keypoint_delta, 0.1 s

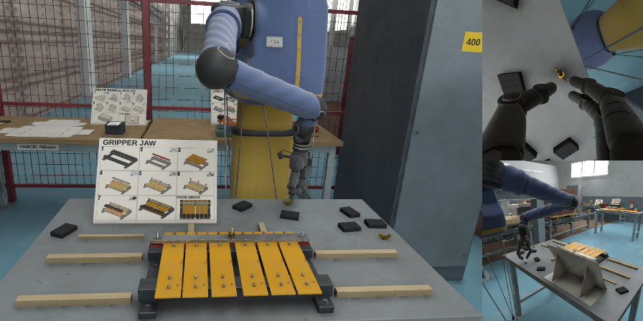R 236 548 1376, -4 100 6, 38 -4 92, 21, tips 0 -22 176, 15 21 178, -15 22 178. Base. Camera 607, 1 30 95, 100 -5 0

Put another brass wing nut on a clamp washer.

R503507505497501496502501504t500500500i500500500m500500500 B500500500
